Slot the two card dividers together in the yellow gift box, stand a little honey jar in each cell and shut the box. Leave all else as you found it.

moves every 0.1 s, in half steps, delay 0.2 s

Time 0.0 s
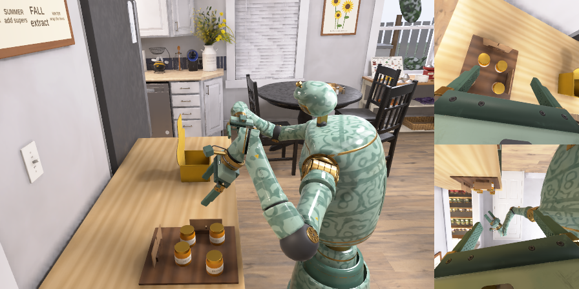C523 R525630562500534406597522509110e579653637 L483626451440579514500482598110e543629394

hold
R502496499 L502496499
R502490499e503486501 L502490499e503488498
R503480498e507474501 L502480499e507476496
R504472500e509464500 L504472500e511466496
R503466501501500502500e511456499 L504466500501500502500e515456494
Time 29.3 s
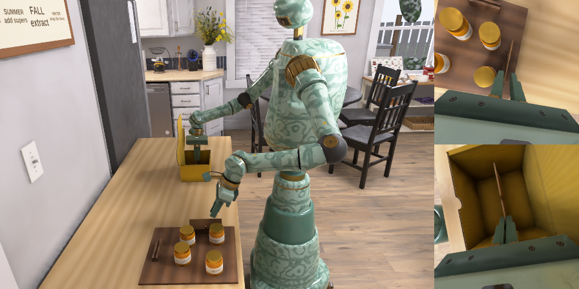C523 R469673599497588453400499504002e536609652 L489666470458591501502500600015e581598457

L500526500
L500516500
hold
hold
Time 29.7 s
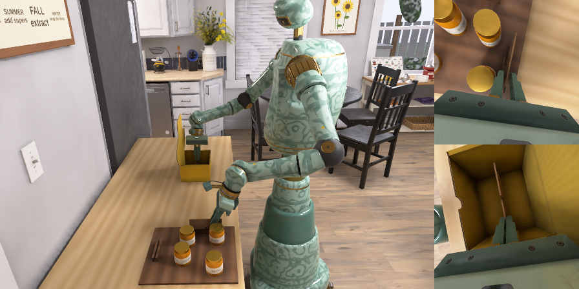C523 R469673599497588453400499504002e536609652 L489673470458591502502499600015e581601459

L500498500500500500486
hold
hold
hold
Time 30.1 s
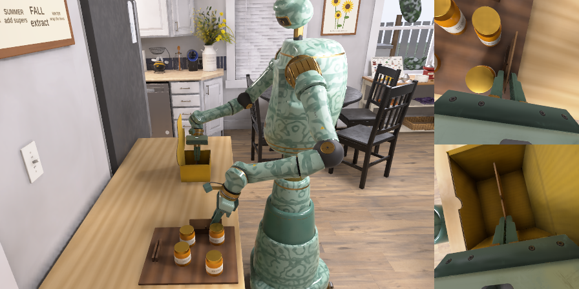C523 R469673599497588453400499504002e536609652 L489673469458591501502499600002e581601459

hold
hold
L503476501
L502448499
L500424500e502460471
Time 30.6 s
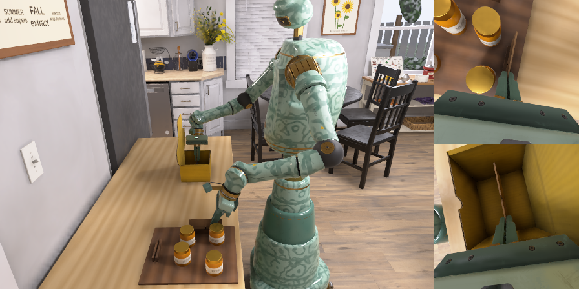C523 R469673599497588453400499504002e536609652 L489673470458591502502499600002e581601459

L498412505e501456469
L497416527e493462476
L495430551e480478486
L490460579e467508503
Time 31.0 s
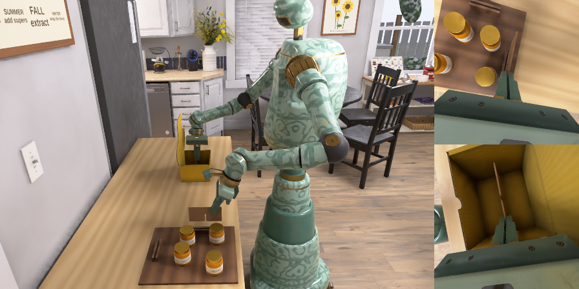C523 R469673599497588453400499504002e536609652 L489656471457590501502499600002e581591452

L488488601e459538521
L486500609e454556537
L488502608e454562549
L488500608e456564560
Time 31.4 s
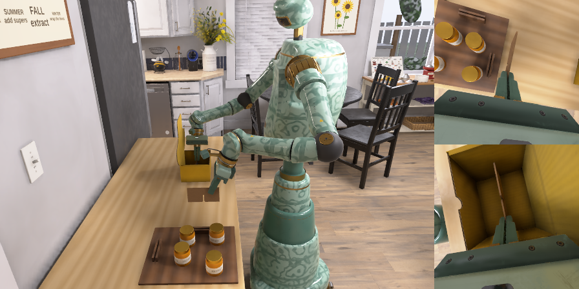C523 R469673599497588453400499504002e536609652 L486649489458591501502500600002e573598456

L487500611e453564568
L486500609e453560575
L487500606502500499500e454554581
L488502608e457548586
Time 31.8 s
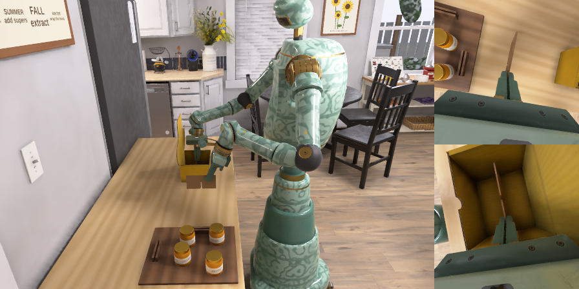C523 R469673599497588453400499504002e536609652 L483649513457590501502500600002e563612471

L488502608e459542590
L488500608e463534592
L488500608e465526593
L489502607e467518592
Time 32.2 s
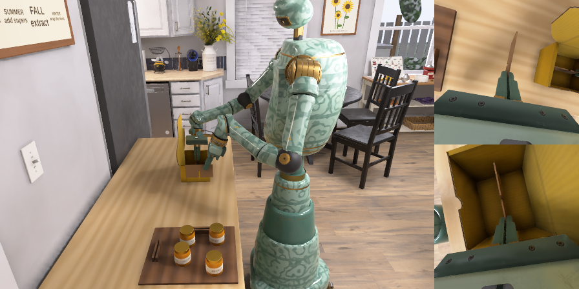C523 R469673599497588453400499504002e536609652 L481650534458591501502499600002e555619486

L489502607e468510589
L488500608e468504589
L488500608
L488500605
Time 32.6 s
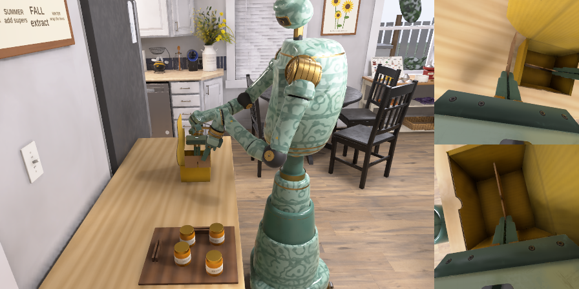C523 R469673599497588453400499504002e536609652 L477650561458591501502500600002e546623511

L491500597
L492500576
L495500551
L498500524
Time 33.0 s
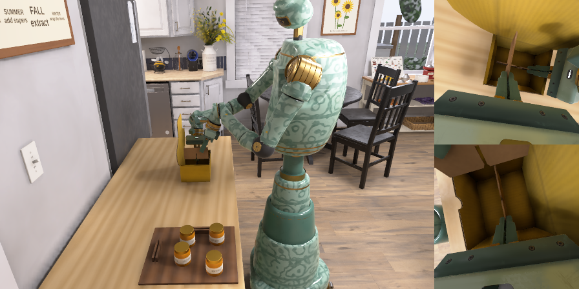C523 R469673599497588453400499504002e536609652 L475651583458591501502500600002e540621528

hold
hold
hold
hold
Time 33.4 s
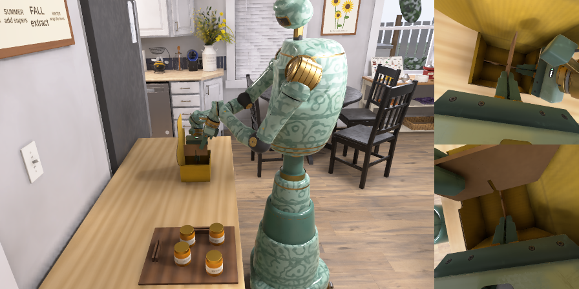C523 R469673599497588453400499504002e536609652 L474651587457590501502499600002e539620530

L500500500
hold
L500510500
L498528501
L498542501
L501550502
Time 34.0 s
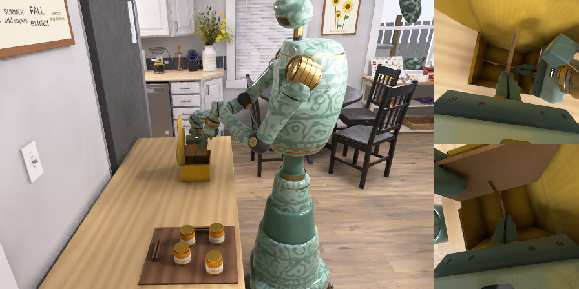C523 R469673599497588453400499504002e536609652 L474653587457590501502499600002e539620529

L501548502
L501538502
L500530500
L502526499
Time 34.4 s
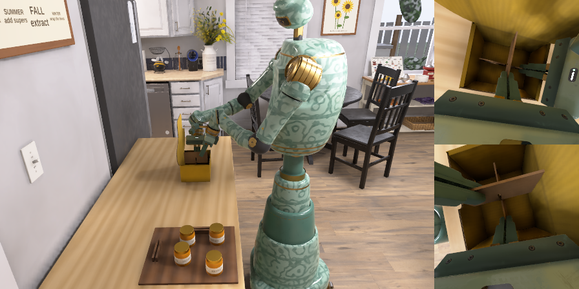C523 R469673599497588453400499504002e536609652 L474663588457590501502500600002e538620528

L502524499
L500522500
L500522500
L500522500
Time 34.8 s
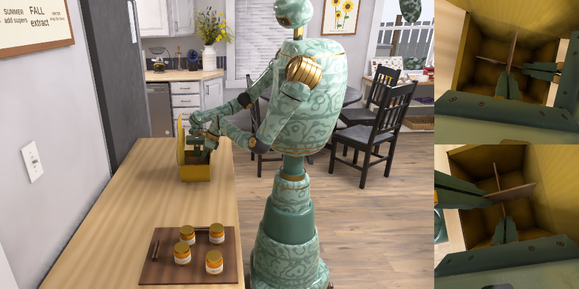C523 R469673599497588453400499504002e536609652 L474669588457590501502499600002e538620527

L501522502
L501520502
L503516501
hold
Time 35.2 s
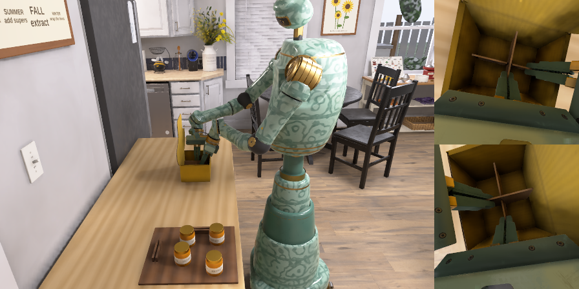C523 R469673599497588453400499504002e536609652 L474674588457590501502499600002e538620527

hold
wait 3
R499500498500500500516 L502506499500500500516
hold
hold
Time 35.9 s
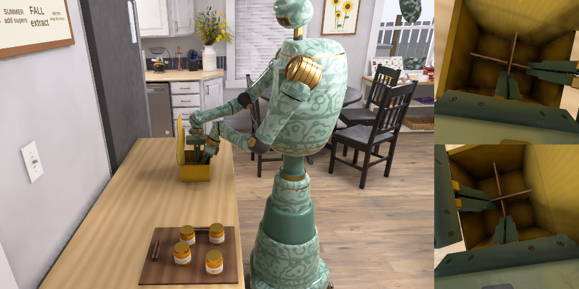C523 R469673599497588453400499504002e535609652 L474675588457590501502499600005e538620527

L500498500
R503488505 L500486500
R502472515 L500466500
R502458524 L502442499
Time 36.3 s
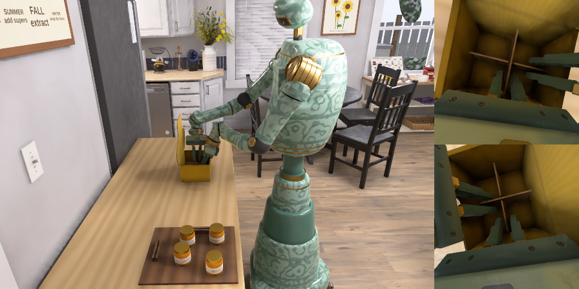C523 R468673599497588453400499504018e535609652 L474676588457590501502500600018e538620527

R501446530 L501422497
R502434536502500499500 L502424476499498498503
R503422542504500500500 L507446439499492498500
R501416546506500499500e497478543 L511470409499488498504
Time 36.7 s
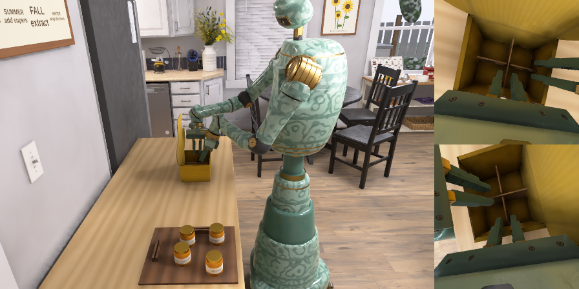C523 R469663605497588453400498504018e537607661 L474662587457590502502499600018e539620526

R499412547506500499500 L513486396500486500500
R490414547506500499500 L514496391500484500504e540514436
R475420549505500497500 L514498391499484498500
R458432547505500497512 L515498393499486498504
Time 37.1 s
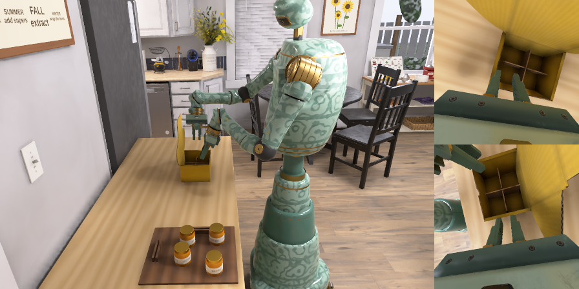C523 R469645615496590457400498504018e535601670 L476656568458591498493499600029e546624513

R441448538506498499500 L514498391499486498500
R440466527504498500511 L512498392499484498504
R452480516503500501500 L512498392499484498500
R470492508503502501500 L515498393499486498504e536484434
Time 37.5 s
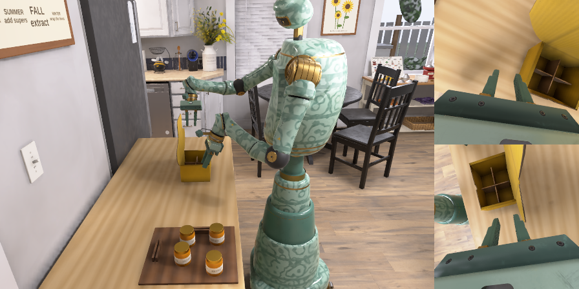C523 R458631624498592461400499504034e526591669 L479655544459591494482498598037e554623497

R489498504 L516498394499486498500e537480435
L516498394501484497504e534474435
L515496393499486498500e534470435
L513496394499486498504e535466436
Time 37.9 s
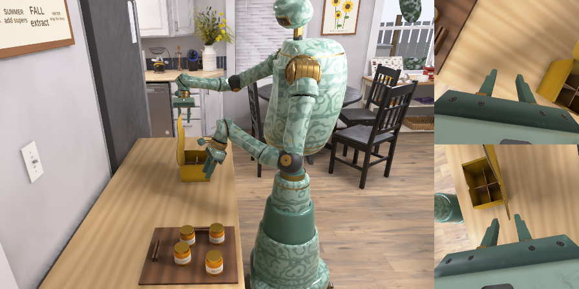C523 R453630626498592462400499504034e523588667 L482655524461591490473499596041e560620486

R500498500 L514498395499486498500e533462440
R500498500 L514498395499486498504e535458444
L514496395499486498500e533456449
L514496395499486498504e533456452
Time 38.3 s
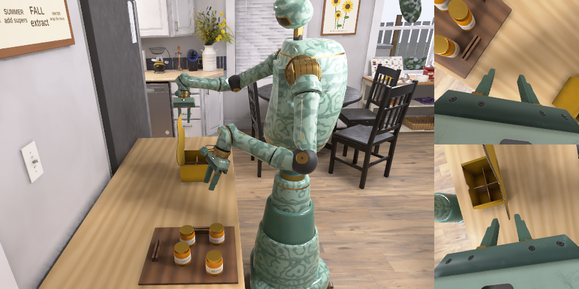C523 R453630626497592462400499504034e523588667 L486654497463592486461499592053e570610468

L514496395499486498500e531458457
L514496395499486498503e529462465
L515496400499486498500e526466474
L513498417500488500500e521474481
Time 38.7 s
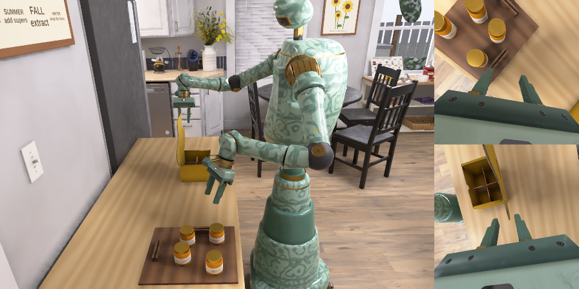C523 R453630626497592462400499504034e523588667 L489653474466592482452499588060e577601459

L509498440500490500500e514484488
L506498462e506492494
hold
L501500497500500500503
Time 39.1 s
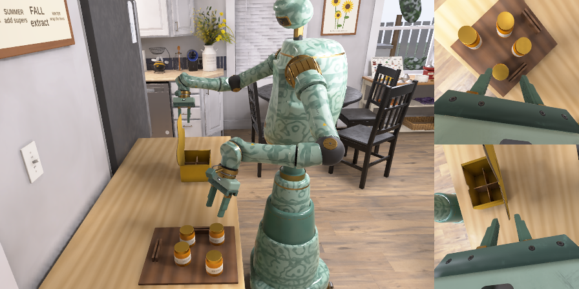C523 R453630626497592462400499504034e523588667 L491653459468593480445499584060e580597456

hold
hold
hold
hold
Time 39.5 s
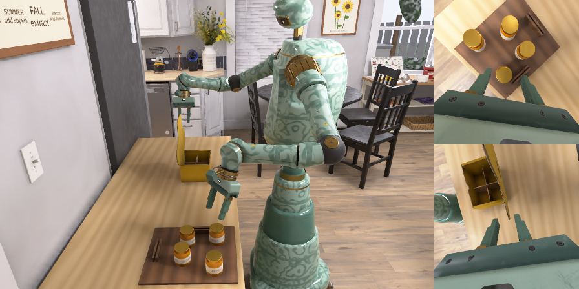C523 R453630626497592462400499504034e523588667 L491653457468593480445499583063e580597456

hold
L501524502499500498500
L503548501
L502558499
L500556500
L503548501
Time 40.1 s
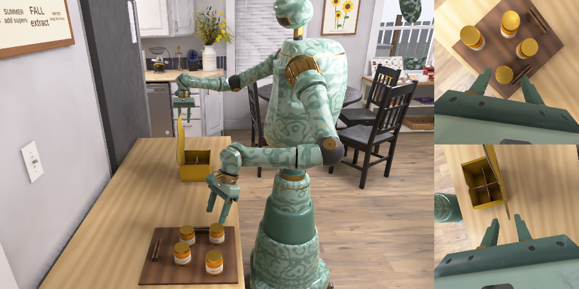C523 R453630626497592462400499504034e523588667 L491660457469593480445500583063e579600458

L503534501
L500516500
L500504500499500498500
hold
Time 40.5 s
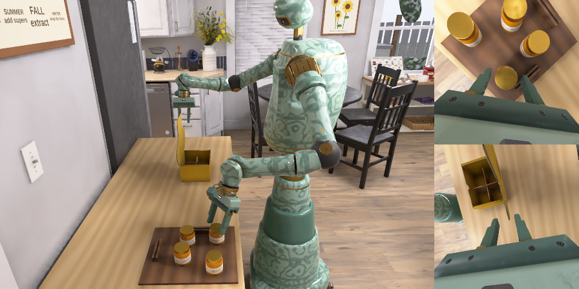C523 R453630626497592462400499504034e523588667 L491669457469593480445500583063e579603461

hold
hold
L500498500500500500471
hold
hold
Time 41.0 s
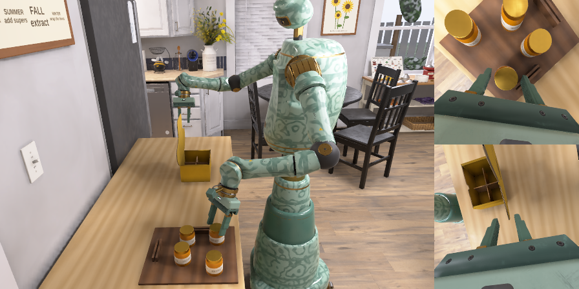C523 R453630626497592462400499504034e523588667 L491669457470593479445500583063e578603461

hold
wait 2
L502478499e506498499
L502454499
L501430502500506500500
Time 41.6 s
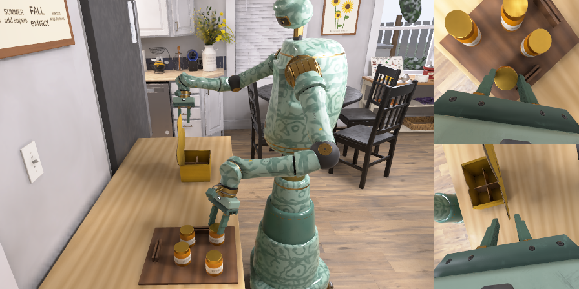C523 R453630626497592462400499504034e523588667 L491669457470593479445501583047e579603461

L499414507500510500500
L497414527500512500500
L494426554500514500500e487478485
L489456582500514500500e474500499
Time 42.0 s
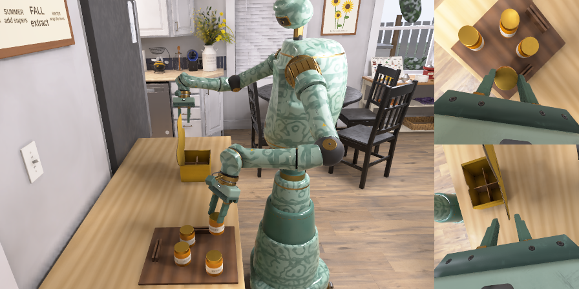C523 R453630626497592462400499504034e523588667 L491656457469593481448500585047e580597456

L488484601500512500500e463518512
L488496608500512500500e460532523
L488498608503512501500e458540531
L489498607503512501500e456544541
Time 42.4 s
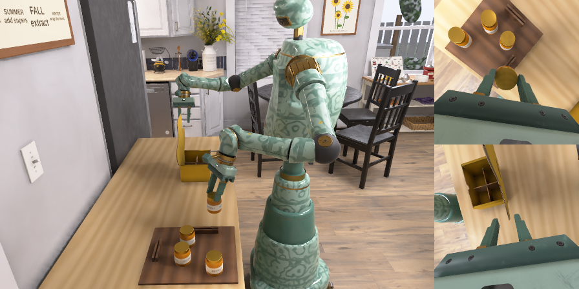C523 R453630626497592462400499504034e523588667 L489646477467593483457501590047e572598457

L489498607503512501500e454548549
L488498608501512502500e454548556
L489500607500512500500e453546563
L488498605502512499500e456542568
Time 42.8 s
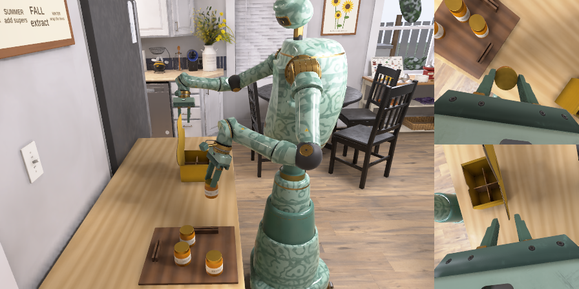C523 R453630626497593462400499504034e523588667 L486646500466593487465500594047e562608467

L488498605503512501500e458538572
L489498607503512501500e458534576
L489498607500512500500e460530580
L489498607501512502500e463522581
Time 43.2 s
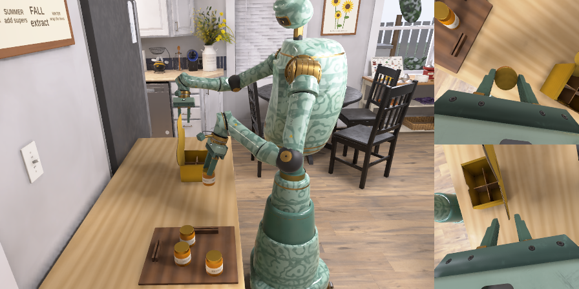C523 R453630626497592462400499504034e523588667 L483646523464593490474500597047e552617483

L489498607503512501500e465516580
L490500604502512499500e465510580
L490500604500512500500e465506577
L491498606501512502500e467500576
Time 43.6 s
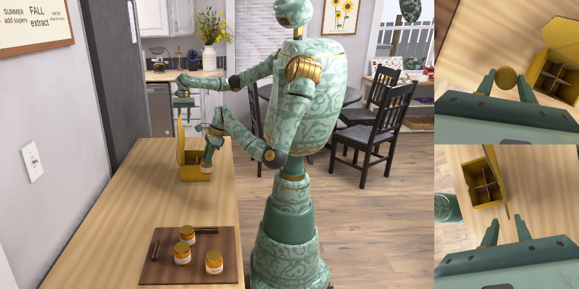C523 R453630626497592462400499504034e523588667 L480646547464593494483500599047e544621501

L491496606503512501500
L490498604503512501500
L490498604503512501500
L491498602502512499500
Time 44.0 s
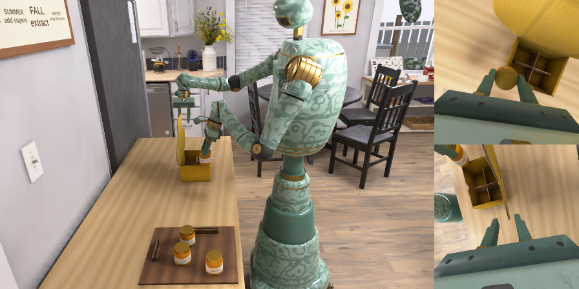C523 R453630626497592462400499504034e523588667 L478646570463593497492500600047e536619518

L491498594502512499500
L494498575501508502500
L496498550501506502500
L498498524
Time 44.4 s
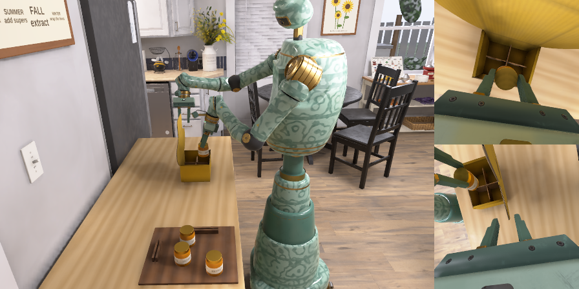C523 R453630626497592462400499504034e523588667 L475646592463593500500500600047e530614533

L500500504
hold
hold
hold
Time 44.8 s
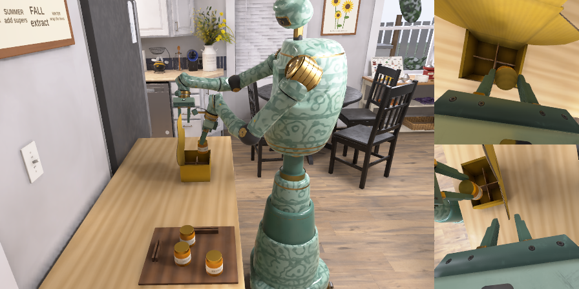C523 R453630626497592462400499504034e523588667 L475646597463593501502500600047e529613535

L500520500
L501544502
L501558502
L503564501
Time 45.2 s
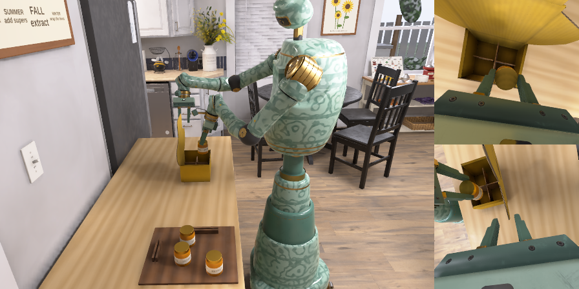C523 R453630626497592462400499504034e523588667 L475650597463593501502500600047e529613534

L502562499
L502556499
L502544499
L503532501
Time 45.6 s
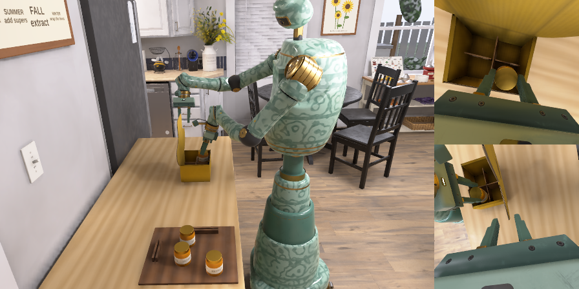C523 R453630626497592462400499504034e523588667 L475663597463593501502500600047e530614533

L503524501
L503520501
L502512499
hold
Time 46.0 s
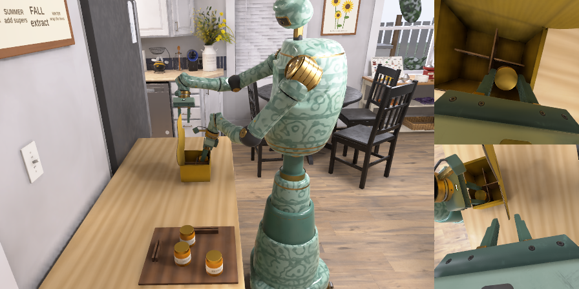C523 R453630626497592462400499504034e523588667 L475671597463593501502500600047e530614533

hold
L502506499502500499510
L502506499502500499504
L502504499
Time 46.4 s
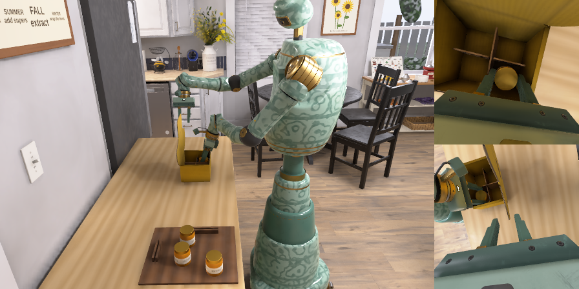C523 R453630626497592462400499504034e523588667 L475671597462593501502500600047e530614533

L500486500
L502468499
L501452497
L501446493
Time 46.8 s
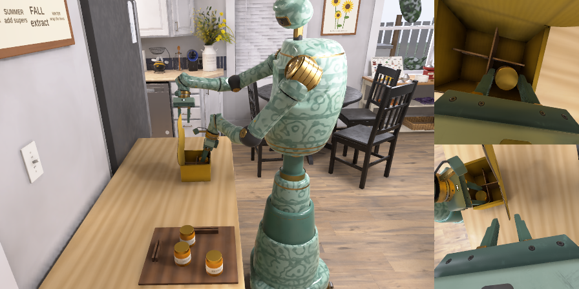C523 R453630626497592462400499504034e523588667 L475668597463593501502500600051e530614533

L502446467500496500500
L504454438498492501500
L506472414498490501500
L507490399499490498503
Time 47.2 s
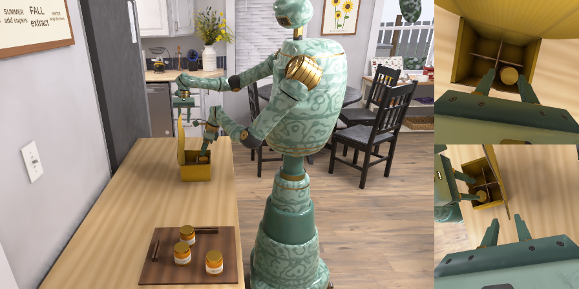C523 R453630626497592462400499504034e523588667 L475657590462593500500499600051e531616527

L508498392499490498500
L508500392498488501500e532512422
L509500394498488501500e535506423
L509500394499490498500e531498421
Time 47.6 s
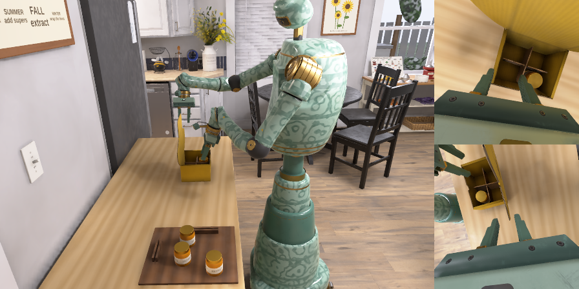C523 R453630626497592462400499504034e523588667 L477655568462593498492499600054e537619510

L509500394499490498500
L509500394499488498500
L509500394499488498500
L507498395498490501503
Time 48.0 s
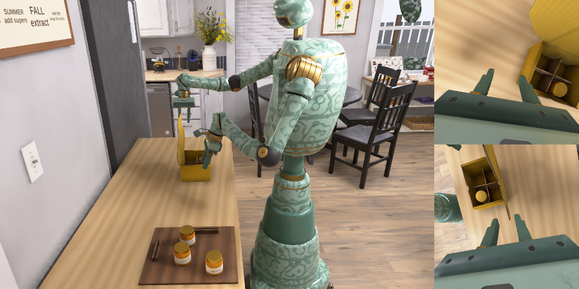C523 R453630626497592462400499504034e523588667 L479655545463593495484499599054e544617491

L508498397498490501500
L510498396500488500500
L510498396499488498500e537460431
L508498397499490498500e537458435
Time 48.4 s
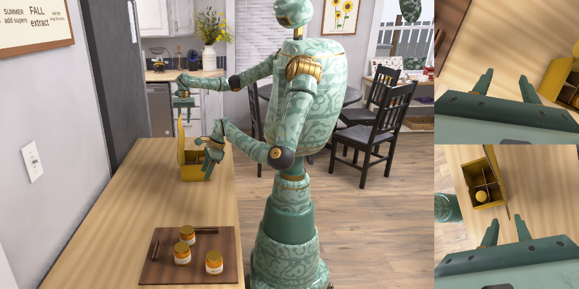C523 R453630626497592462400499504034e523588667 L481655521463593491476499597057e551610474

L508498397500490500500
L508498397500490500500
L508498397498490501500
L508498397498488501503
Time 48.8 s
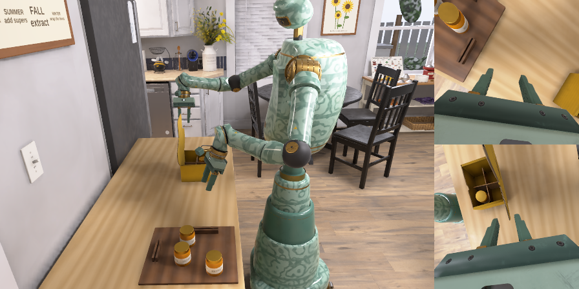C523 R453630626497592462400499504034e523588667 L483655498465593489468499595057e559599459

L510498396499488498500e528436456
L510498396499490498500
L510498396500490500500
L508498397500490500500
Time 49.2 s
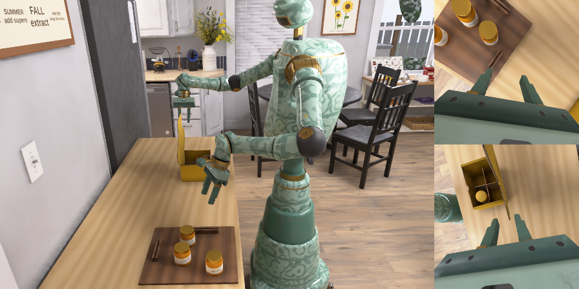C523 R453630626497592462400499504034e523588667 L484654478466593486461500592060e563588451

L508496397500490500500
L510498396500488500500
L510498396497488499500
L511498397497490499503
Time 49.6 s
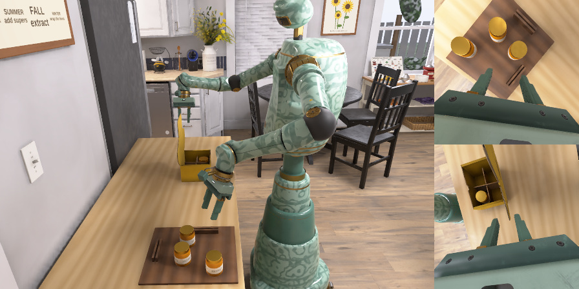C523 R453630626497592462400499504034e523588667 L486654455467593484454499589060e566571444

L508496401500490500500
L508496408500490500500
L508498429500492500500
L505498451498494501500
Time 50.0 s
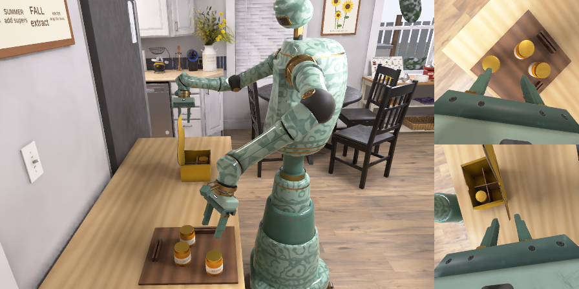C523 R453630626497592462400499504034e523588667 L488653431469593481446500584063e562557442

L502498476
hold
L502500499
hold
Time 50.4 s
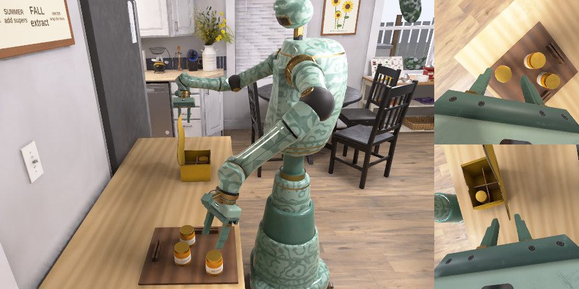C523 R453630626497592462400499504034e523588667 L489653424469593479444500583063e562557442

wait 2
L501522497e530568504
L502546495e541608511
L504558495e524598518
L500558500
